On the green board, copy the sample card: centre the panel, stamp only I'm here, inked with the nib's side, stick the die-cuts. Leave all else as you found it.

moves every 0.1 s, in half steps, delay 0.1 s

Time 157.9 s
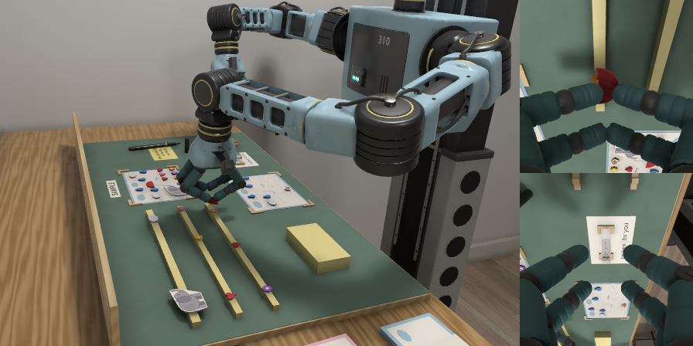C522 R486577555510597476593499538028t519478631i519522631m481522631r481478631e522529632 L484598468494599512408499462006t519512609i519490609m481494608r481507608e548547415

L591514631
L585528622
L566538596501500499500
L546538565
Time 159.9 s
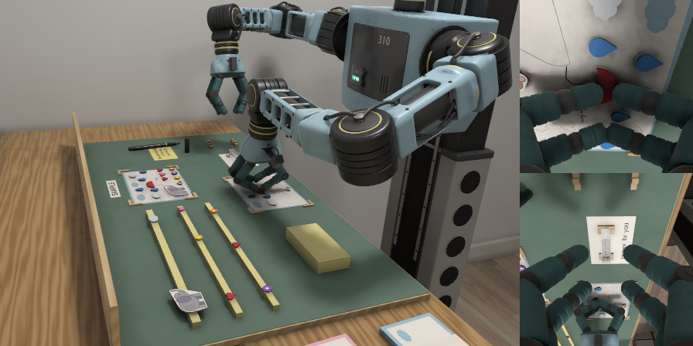C522 R486577555510597476593500538028t519478631i519522631m481522631r481478631e522529632 L504607499495599512408500460006t519512609i519490609m481494608r481507608e543555425

L501488499t500505500i500495500m500495500r500504500
L493490493i500494500m500491500r500507500
L486494489t500503500r500507501
L486504489m500494501
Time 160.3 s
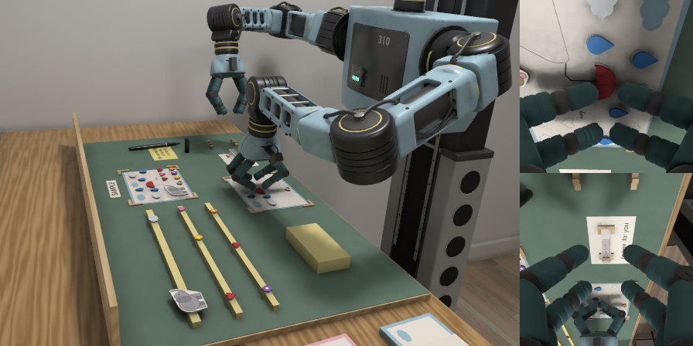C522 R486577555510597476593500538028t519478631i519522631m481522631r481478631e522529632 L504606499495599512408500460015t519516609i519486609m481488608r481512608e543554425

L491512495
L499512499
Lr500501500
L501498499
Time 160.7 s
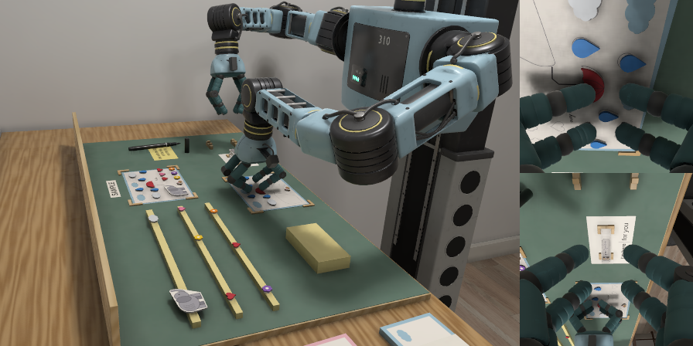C522 R486577555510597476593500538028t519478631i519522631m481522631r481478631e522529632 L502607498495599512408500460016t519517609i519485608m481484609r481515609e543554425

L500490497
L495476487
L489466471
L477458434
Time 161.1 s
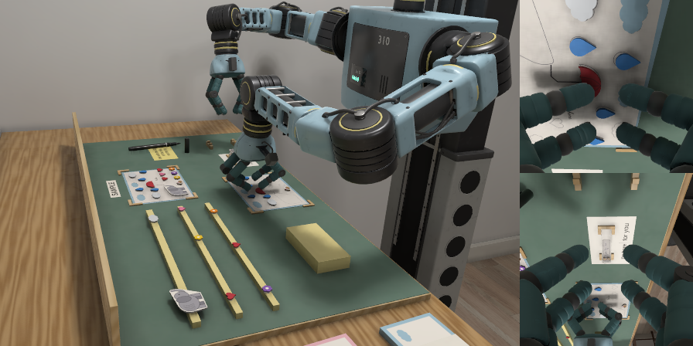C522 R486577555510597476593499538028t519478631i519522631m481522631r481478631e522529632 L501605497495599512408500460017t519517609i519484609m481484609r481516609e543554424

L462458401500502500500
L450470373497502500500
L444482361496502499500
L442494357494502497500
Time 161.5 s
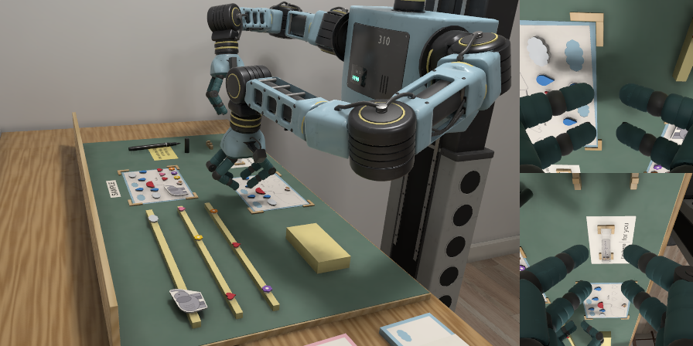C522 R486577555510597476593500538028t519478631i519522631m481522631r481478631e522529632 L494599480495599512408500461017t519517609i519484609m481484609r481516609e547549417

L442498357493502499500
L444502359493502499500
L447508364
L457512388
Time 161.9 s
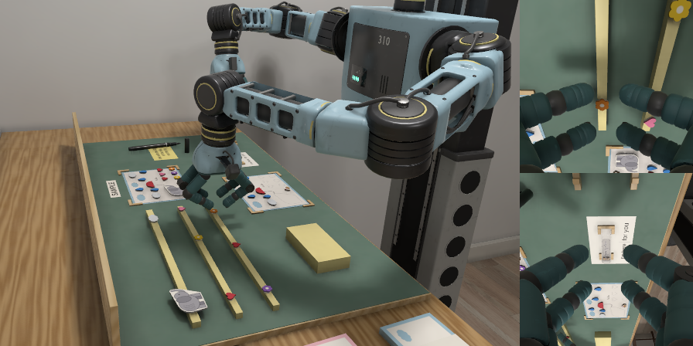C522 R486577555510597476593500538028t519478631i519522631m481522631r481478631e522529632 L483599452497600509407501462017t519517609i519484609m481484609r481516609e552545411

L471516420
L485512458
hold
L500502497
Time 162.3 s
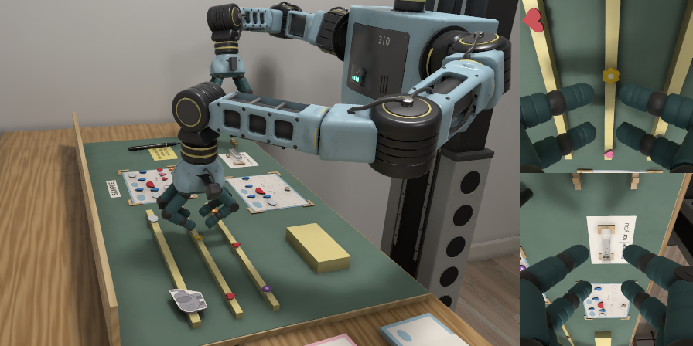C522 R486577555510597476593500538028t519478631i519522631m481522631r481478631e522529632 L479601442497600509407501462017t519517609i519484609m481484609r481516609e552545410

hold
hold
L501508499
L501516499
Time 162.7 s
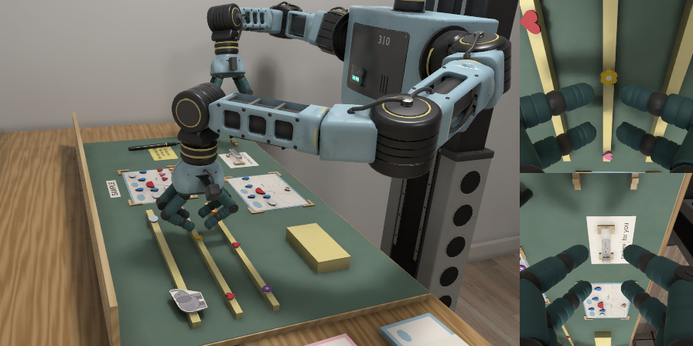C522 R486577555510597476593500538028t519478631i519522631m481522631r481478631e522529632 L478601442497600508408500462017t519517609i519484609m481484609r481516609e552545411

L501522499
L501520499
L501514499
L503508500500498500500
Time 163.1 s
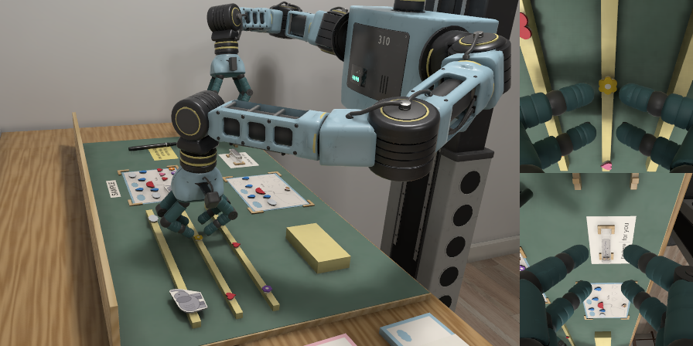C522 R486577555510597476593500538028t519478631i519522631m481522631r481478631e522529632 L478605442497600508408500462017t519517609i519484609m481484609r481516609e552546411

L503502500
hold
hold
Lt500495500i500505500m500505500r500495500
hold
